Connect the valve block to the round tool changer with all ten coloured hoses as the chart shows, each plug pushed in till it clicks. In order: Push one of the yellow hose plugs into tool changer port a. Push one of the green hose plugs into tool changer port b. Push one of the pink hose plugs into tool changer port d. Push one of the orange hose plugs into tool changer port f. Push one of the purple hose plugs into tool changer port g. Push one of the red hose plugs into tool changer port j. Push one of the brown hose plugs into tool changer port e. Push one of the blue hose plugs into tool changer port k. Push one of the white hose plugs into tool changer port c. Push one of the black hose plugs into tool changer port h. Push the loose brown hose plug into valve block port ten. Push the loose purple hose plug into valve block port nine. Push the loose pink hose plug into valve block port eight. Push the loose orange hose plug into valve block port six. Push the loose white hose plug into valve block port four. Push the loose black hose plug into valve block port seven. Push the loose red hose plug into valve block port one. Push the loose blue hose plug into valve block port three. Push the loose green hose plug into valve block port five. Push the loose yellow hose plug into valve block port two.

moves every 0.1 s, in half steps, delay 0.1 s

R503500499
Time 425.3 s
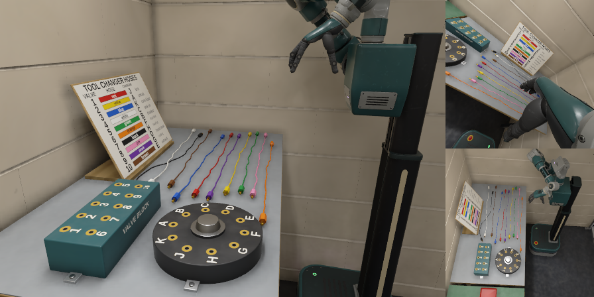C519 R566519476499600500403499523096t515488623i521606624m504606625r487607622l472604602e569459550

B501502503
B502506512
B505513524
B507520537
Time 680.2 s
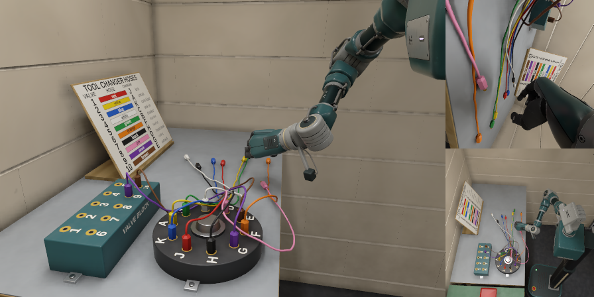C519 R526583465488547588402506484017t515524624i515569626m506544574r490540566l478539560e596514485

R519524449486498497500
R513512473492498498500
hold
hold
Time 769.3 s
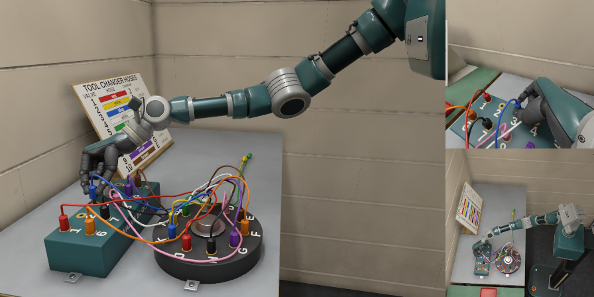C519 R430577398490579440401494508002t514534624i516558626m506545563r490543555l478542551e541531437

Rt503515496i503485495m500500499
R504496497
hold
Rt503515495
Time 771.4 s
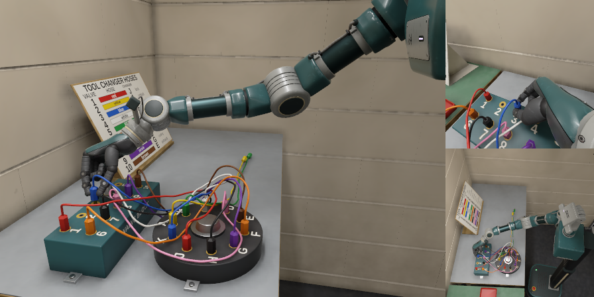C519 R430578398493578438400498508002t514534625i516557626m506545563r490543555l478542551e540531436

R505514496502500501500
R505514496
R504514497
hold
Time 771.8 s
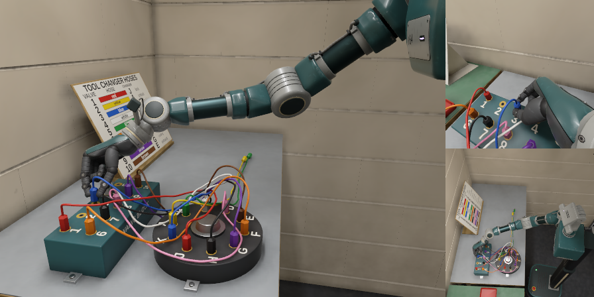C519 R430578398492579439400497508002t514534625i517557626m506545563r490543555l478542551e540531436

hold
R504502497
R503490495502500501500
R503482495
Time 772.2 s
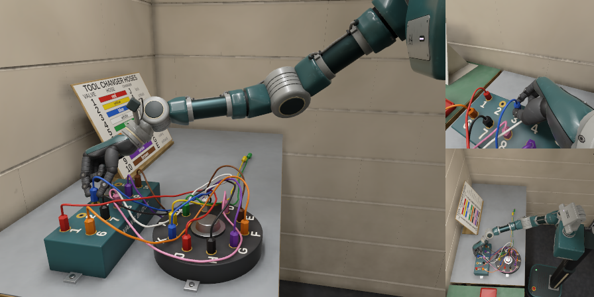C519 R430578398493579440400497508002t514534625i517557626m506545563r490543555l478542551e540531437

R503478495
R502484496t504524491i503477490
Rt505516495i502485494m500500499
R502496496t505515495
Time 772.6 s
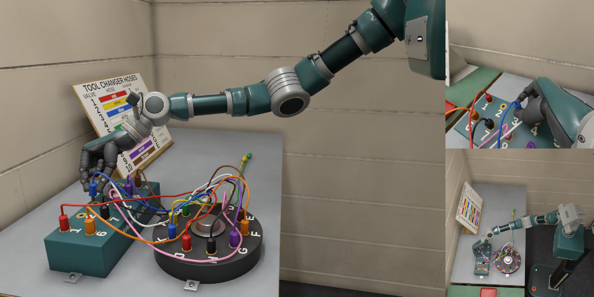C519 R430575398492579440400496508002t511534624i518557626m506545563r490543555l478542551e540531438

hold
hold
hold
hold
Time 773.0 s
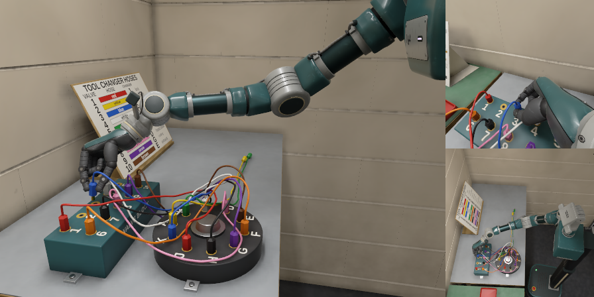C519 R430575398492579439400496508003t512534625i517557626m506545562r490543555l478542551e540531438

R503500499497500496500
R503500499495500493500
R503498499495500493500
R503498499497500494500
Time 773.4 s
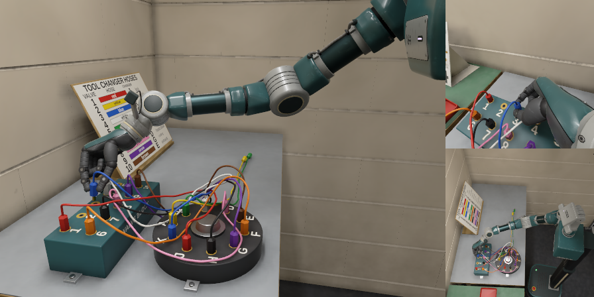C519 R430575398495578437400501508003t512534625i517557626m506545562r490543555l478542551e539530437

R503502499
R501506498
R502508496
R502508496
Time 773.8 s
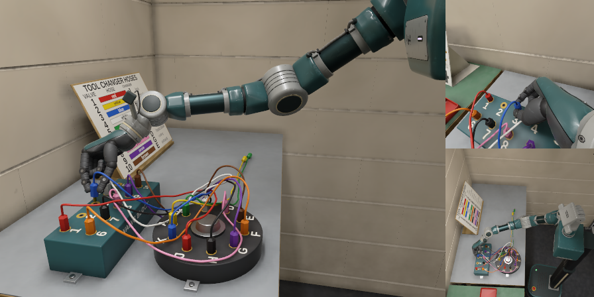C519 R430576398497577437400502508003t512534625i517557626m506545562r490543555l478542551e539530436

R504512497
R504514497
Rt504518495i502483494m500500501
Rt504521493i502481492
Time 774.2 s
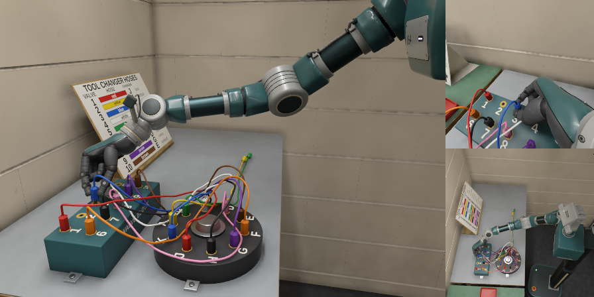C519 R430578398496577437400502508003t513533625i517557626m506545562r490543555l478542551e539530436

Rt504524492i503478491
Rt505526490i505475489
Rt505530488i505472487
R504508497t505531486i504470485
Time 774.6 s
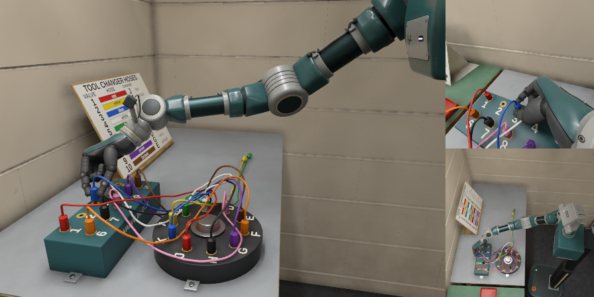C519 R430578398497577437400502508002t513534625i517557626m506545563r490543555l478542551e538530436

R505514498t506531487
R505514498
R505514498
R504514500
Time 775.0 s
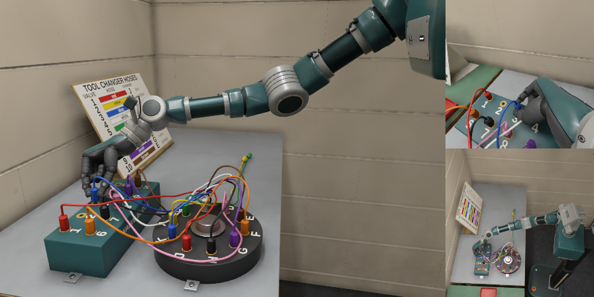C519 R430578398496577437400502508002t513534625i517557626m506545563r490543555l478542551e538530435

hold
hold
hold
R504510497
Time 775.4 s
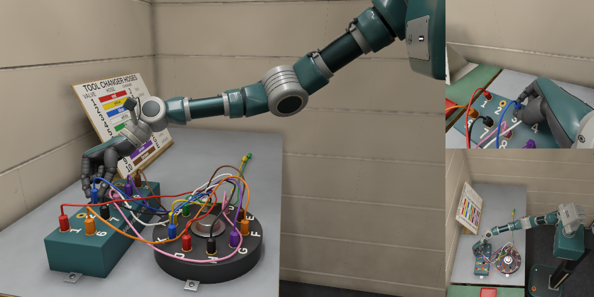C519 R430579398496577437400502508002t513534625i517557626m506545563r490543555l478542551e538530435

R503510499
R504514500
R504518500
R504518500
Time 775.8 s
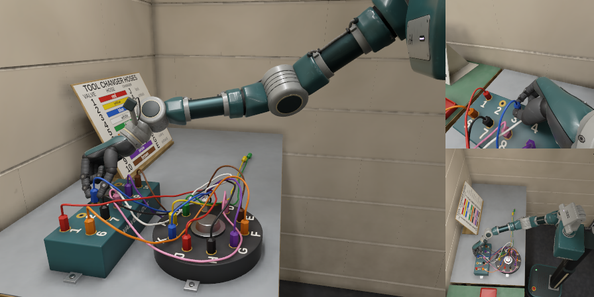C519 R430579398496577437400502508002t514534625i517557626m506545563r490543555l478542551e538530434

hold
hold
R504508497i505471486r500500501
R504500497t503523491i503479491m500500502r500500503l500499501
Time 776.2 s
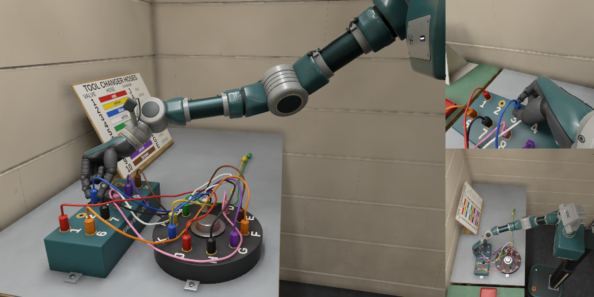C519 R430579398496577437400502508002t514534625i517557626m506545563r490543555l478542551e537530434

R504500497t501507497i500496497m500499507r500499504l501498506
Rt501496499i498507499m500499507r500496508l501498505e501498507
R505498496506500501500t501494500i498509500m500500507r500498509l501499507
R505496496512500502500t501494500i498508500m500500502r500499509
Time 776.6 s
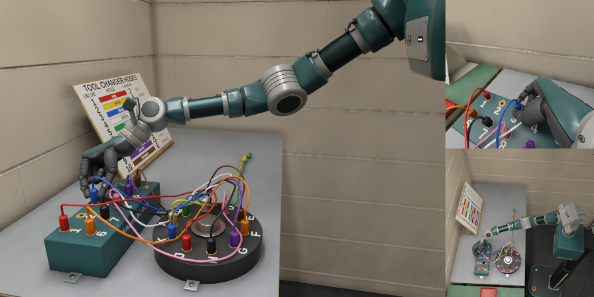C519 R430579398497578437400502508006t515532624i516561625m506544570r490540559l479539556e538529435

R504496493520500502500t500495500i499504500m500500502l500500502
R503496490524498502500t500498500m500500502r500501507l500500501
R501496489521498500500t500501500i500499500m500499502
R500494491515500501500t500501500m500499502r499501505
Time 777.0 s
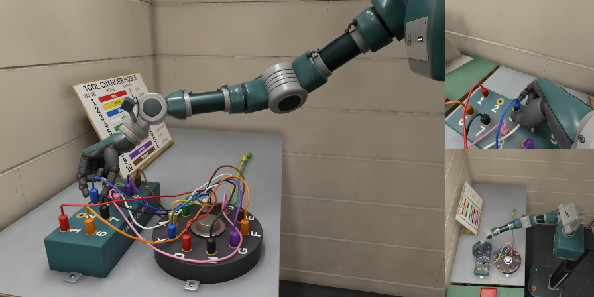C519 R431579399496587451400500508013t515527624i515566625m506545574r490540567l479539559e538528438

Rm500498502
R502496492
R502498492
R501498494503498499500t500504500i501495500m500500499r500500499
Rr501500498
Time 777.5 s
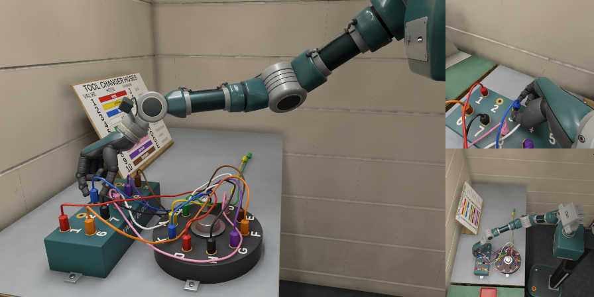C519 R430578399495589454400499509011t515528624i515566625m506543576r490540568l479539560e538528438

R502498492500500500500t499504500i500495500
Rt499504500i500495500
Rt500504500i500495500
Rt501500500i500499500
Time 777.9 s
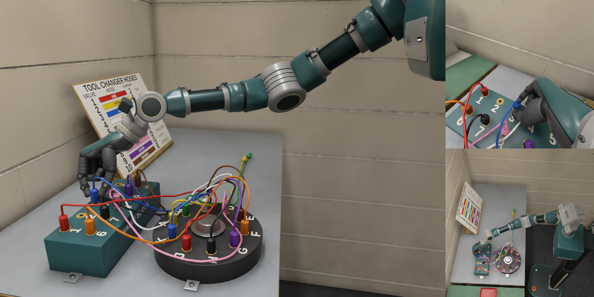C519 R430578398496589454400499509005t515532624i515560626m506543575r490540566l479539560e538528438

Rt501514496i502485495m500500498r500500498l500500499
Rt503527490i505473488m500500497r500500497l500500497
Rt504535483i507465481m500500497l501500497
Rm500500497r500500497
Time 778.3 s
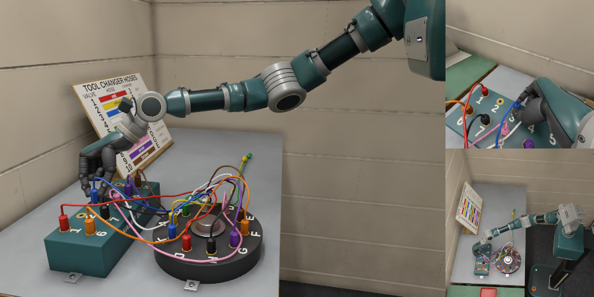C519 R430578398496589454400499508001t515534624i516558626m507543572r490540564l478539558e538528438

Rm500500497r500500497l501501498
Rm500500497l500500498
R502502496t505534484m500500497r500500497l500500498
R503508499i507465481m500500497l500500498
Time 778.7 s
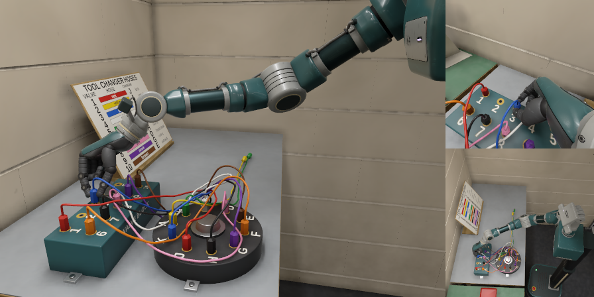C519 R430578398496589454400499508001t514535624i516558626m507543569r491540561l479540555e538528438

R504514500m500500497r500500497l500501498
R506522501
R508530502m500500497r499501498l500501498
R508534502
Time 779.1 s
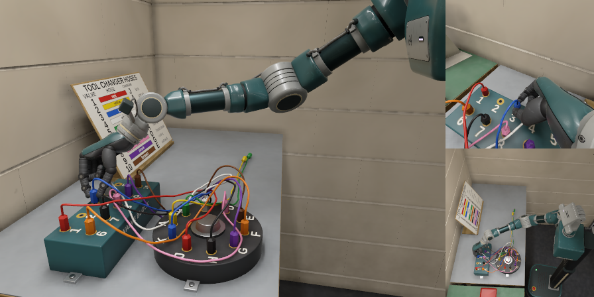C519 R430579398495588454400498508001t516535624i516558626m507543566r491540558l479540553e538528437

R508538502
R510542503m500501499r500502499l500501499
R511536501
hold
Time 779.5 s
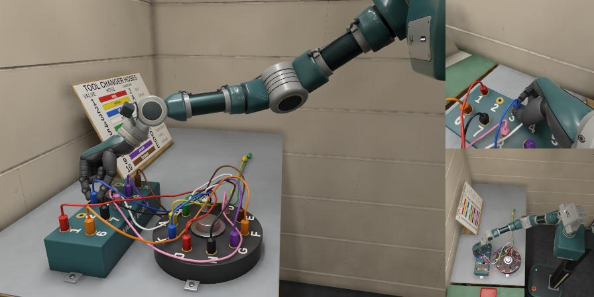C519 R430580398494588454400498508001t517535624i516558626m507544564r490542556l478541551e538529437

hold
R507518499501500498500t502531486i506468484r500500501l500500501
R504502497t500517494i503483493m500500502r500498503
R504500497500500500500t499500499i500500498m500499508r500498506l501498504
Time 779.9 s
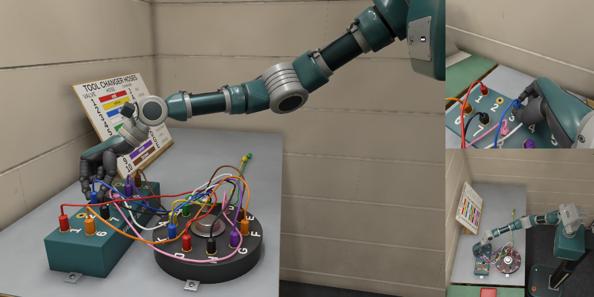C519 R430580398494588454400497508001t517535624i516558626m507545563r490543556l478542551e538529437

R504498500t498499500i499502499m499499510r500498509l501497507
R509480509t499493500i499508500r500499509
R513458523500500500500t499489500i499512500m500500503r499500507
R523440542503500499500t500491500i499511500m500500502r499500505l500500502
